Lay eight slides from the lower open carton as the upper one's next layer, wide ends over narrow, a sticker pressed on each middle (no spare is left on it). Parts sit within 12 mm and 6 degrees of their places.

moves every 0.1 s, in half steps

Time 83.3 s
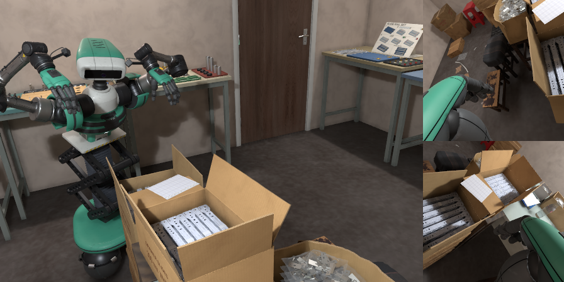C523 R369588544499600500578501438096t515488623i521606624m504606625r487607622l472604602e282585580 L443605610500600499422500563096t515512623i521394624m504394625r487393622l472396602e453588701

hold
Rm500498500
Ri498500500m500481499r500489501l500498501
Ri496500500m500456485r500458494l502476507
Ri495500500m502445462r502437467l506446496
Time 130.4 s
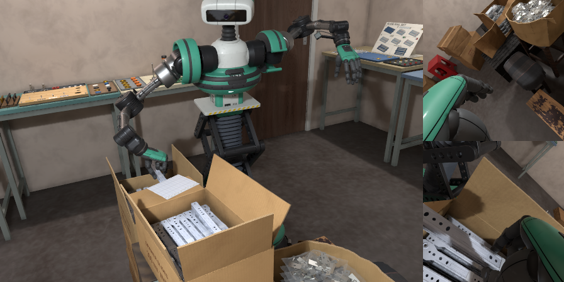C523 R441659546500600499590500545008t515532624i516566625m507545563r490542556l478541551e405608613 L635592611500600500485500599096t515512623i521394624m504394625r487393622l472396602e617550718

R466418558e466464558
R478396528500512500500e467448534
R489384496502530501500e475454514
R495398470503550499500e489478500
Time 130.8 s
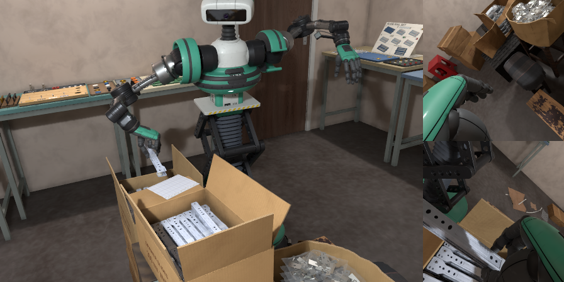C523 R436643554500600499592501539008t515532624i516566625m507545563r490542556l478542551e399600621 L635592612500600500485500599096t515512623i521394624m504394625r487393622l472396602e617550718

R496428455503564499500e498498499
R496454447501572498500e501504503
R495466444500574500500
R496470445500576500500e506512502
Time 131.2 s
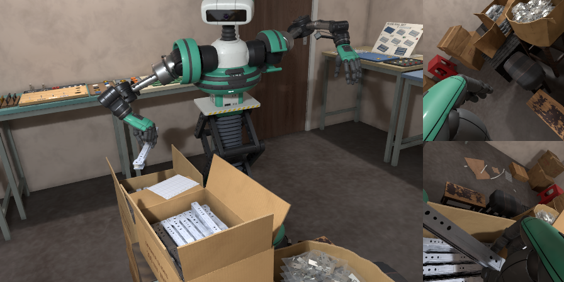C523 R435629544500600500600500493008t515532624i516566625m507545563r490542556l478542551e399600621 L635592611500600500485500599096t515512623i521394624m504394625r487393622l472396602e617550718

R496470445500576500500e507514499
R496470445498574499500
R496470445499574502500
R497470443499576502500
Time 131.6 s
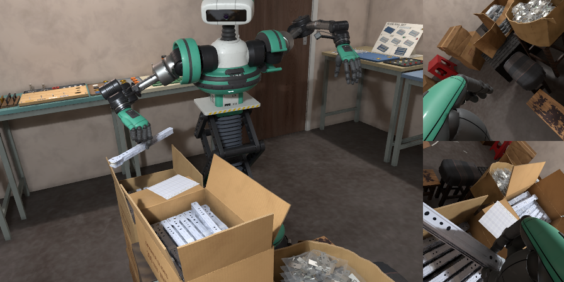C523 R434622531500600501578501437008t515532624i516566625m507545563r490542556l478542551e400601621 L635592612500600500485500599096t515512623i521394624m504394625r487393622l472396602e617550718

R497468443497576501500
R496468445497574501500
R497468443499574502500
R497468443499576502500
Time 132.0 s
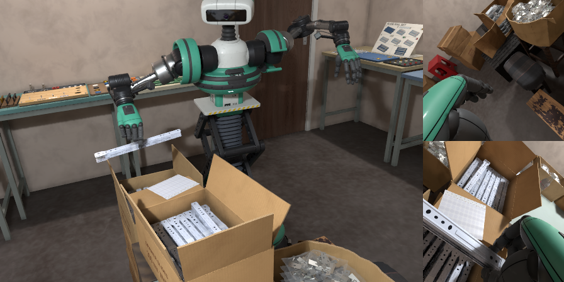C523 R433616519500600501534501406008t515532624i516566625m507545563r490542556l478542551e398595615 L635592612500600500485500599096t515512623i521394624m504394625r487393622l472396602e617550718

R497468443497576501500
R497468443497576501500
R496468445499574502500
R497470449499568502500
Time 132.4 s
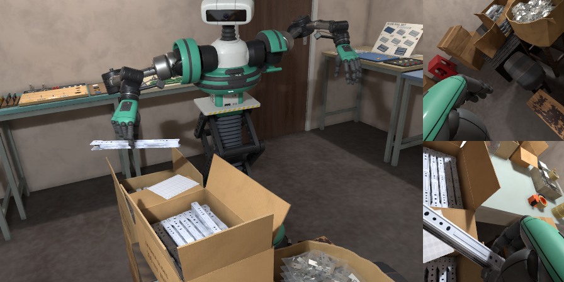C523 R433610507501600501480501402008t515532624i516566625m507545563r490542556l478542551e397579604 L635592612500600500485500599096t515512623i521394624m504394625r487393622l472396602e617550718

R497472458497558501500
R499480471497538501500
R499490487499518502500
hold
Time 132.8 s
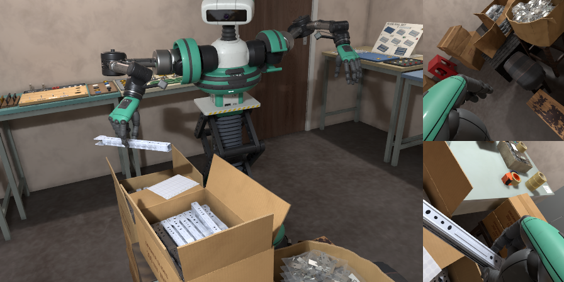C523 R432607501500600500452500412008t515532624i516566625m507545563r490542556l478542551e401561597 L635592611500600500485500599096t515512623i521394624m504394625r487393622l472396602e617550718

hold
hold
hold
B502499504
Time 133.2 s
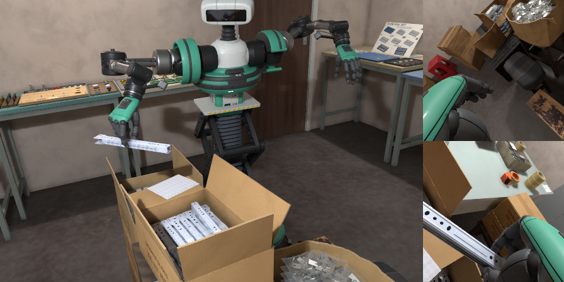C523 R432607501500600500452500412008t515532624i516566625m507545563r490542556l478542551e401561597 L635592612500600500485500599096t515512623i521394624m504394625r487393622l472396602e617550718

B508498516
B517496534
R502500494 B525494550
B530493560
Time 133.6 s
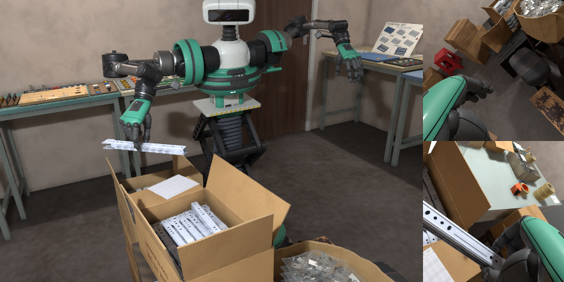C523 R443606491500600500458500409008t515532624i516566625m507545563r490542556l478542551e407561580 L638592616500600499478501598096t515512623i521394624m504394625r487393622l472396602e611550721

B531493564
B530494562
B526494554
B519495540
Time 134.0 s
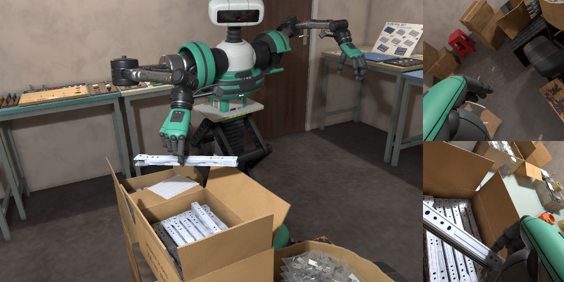C523 R480607465499600500477500403008t515532624i516566625m507545563r490542556l478542551e424561550 L646592625500600500459500591096t515512623i521394624m504394625r487393622l472396602e601550724

B510497522
hold
hold
hold
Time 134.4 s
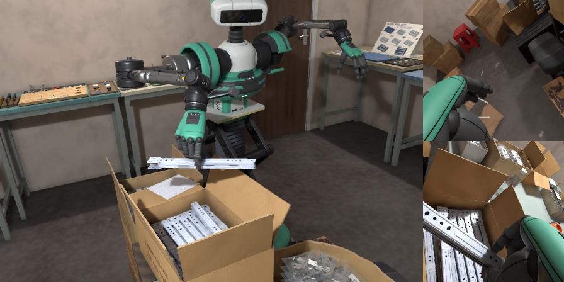C523 R487607461499600500480500402008t515532624i516566625m507545563r490542556l478542551e428561544 L647592628500600500456500590096t515512623i521394624m504394625r487393622l472396602e598550725

hold
hold
R499518480500520500500
R493538465500544500500
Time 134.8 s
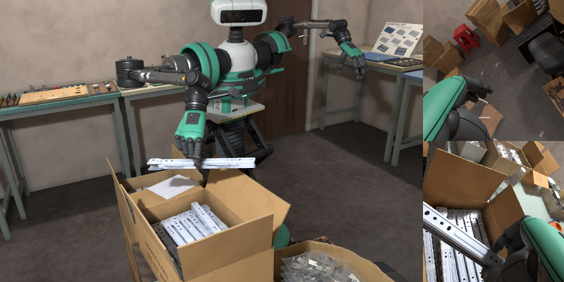C523 R487608460500600500475500403008t515532624i516566625m507545563r490542556l478542551e430559543 L647592628500600500456500590096t515512623i521394624m504394625r487393622l472396602e598550725

R490556451500562500500
R492566441500570500500
R493574437498574499500t507537481i508461479r500501500
R494582439498572499500
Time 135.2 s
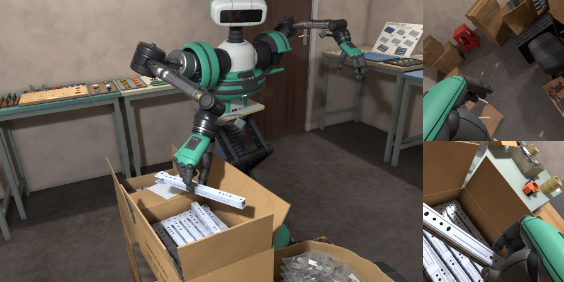C523 R484622448500600501433501426008t515532624i515566625m507545563r490542556l478542551e450549531 L647592628500600500456500590096t515512623i521394624m504394625r487393622l472396602e598550725

R496584455498556499500
R499576471498538499500
R496544488
R499512497499506502500t501537481i508461479
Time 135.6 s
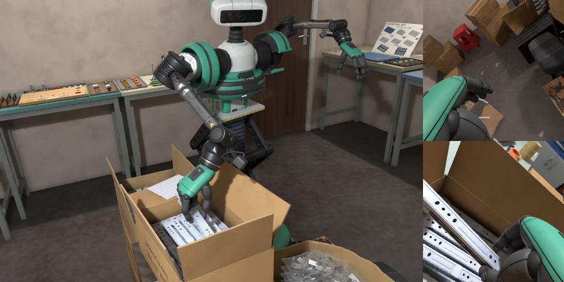C523 R484637441501600501414501449008t519532624i515565625m507545563r490543556l478542551e467557524 L647592628500600500456500590096t515512623i521394624m504394625r487393622l472396602e598550725

hold
hold
R506524507504490501500
R513550512507482505500
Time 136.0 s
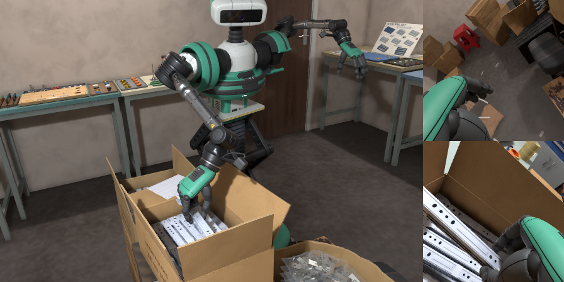C523 R484639442499600501415500448008t518532624i515565625m507545563r490543556l478542551e468558524 L647592628500600500456500590096t515512623i521394624m504394625r487393622l472396602e598550725

R514564514507484505500e533510492
R511558509505490504500e558496495
R507548505502494501500e574486499
R503534503t501537482e566488503
